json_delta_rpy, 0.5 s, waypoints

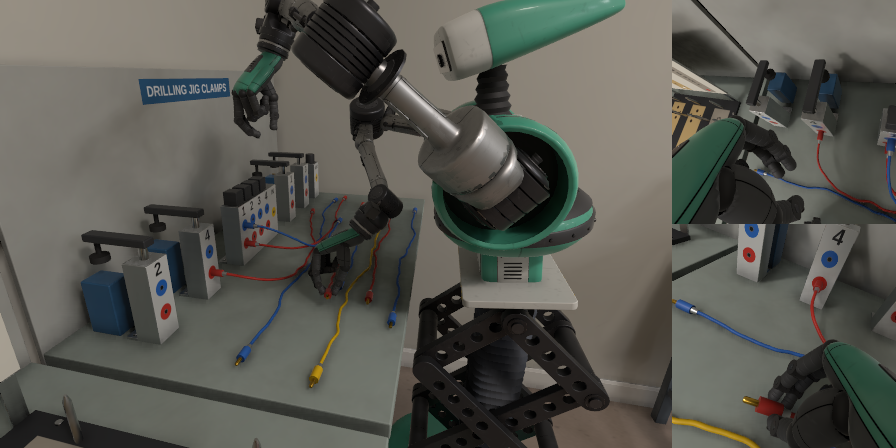R 340 99 888, 0 37 -93, 100 6 2, 9, tips 14 33 125, 24 57 126, 6 57 125, -10 40 64, -21 39 57. L 482 60 1216, -15 -23 -96, -69 -67 27, 24, tips 15 -27 124, 24 -67 125, 7 -67 125, -10 -41 66, -21 -39 60. Base. Camera 138 804 1310, 24 -91 -35, -97 -25 0

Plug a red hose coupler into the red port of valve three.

{"right": {"position": {"x": 32.9, "y": -32.3, "z": 36.1}, "rotation": {"roll": 10.9, "pitch": 4.1, "yaw": -10.9}, "grip": 0.00, "thumb": {"thumb_x": 3.0, "thumb_y": 24.2, "thumb_z": -9.0}, "index": {"index_x": -3.1, "index_y": -12.9, "index_z": -4.9}, "middle": {"middle_x": -1.0, "middle_y": -10.0, "middle_z": -5.0}, "ring": {"ring_x": 0.1, "ring_y": 0.0, "ring_z": -4.5}, "little": {"little_x": 0.4, "little_y": 0.6, "little_z": -3.9}}, "left": {"position": {"x": 0.0, "y": 0.0, "z": -0.1}, "grip": 0.26, "thumb": {"thumb_x": 0.1, "thumb_y": 0.2, "thumb_z": 0.0}, "index": {"index_x": 0.1, "index_y": 0.2, "index_z": 0.1}, "middle": {"middle_x": 0.0, "middle_y": 0.4, "middle_z": 0.1}, "ring": {"ring_x": 0.0, "ring_y": 0.0, "ring_z": 0.2}, "little": {"little_x": -0.6, "little_y": 0.0, "little_z": 0.3}}, "base": {"forward": 0.0, "left": -0.1, "turn_left": 0.0}}
